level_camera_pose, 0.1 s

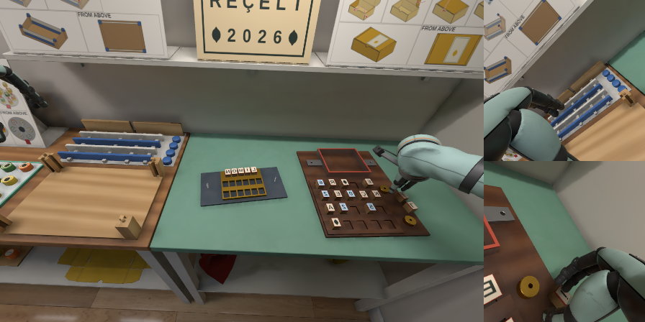R 479 454 358, -1 100 0, 93 1 36, 29, tips 12 18 105, 20 60 106, 6 60 105. L -353 180 273, 0 100 0, 13 0 -99, 81, tips 13 10 103, 18 -89 104, 3 -90 105. Base. Camera 509, 2 70 71, 100 -3 0
R620614339499600500593501536029t500500500i500500500m500500500 L412545318500600500513500401081t500500500i500500500m500500500 B500500500

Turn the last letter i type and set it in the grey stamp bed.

R627614338500600500597500526030t500499500
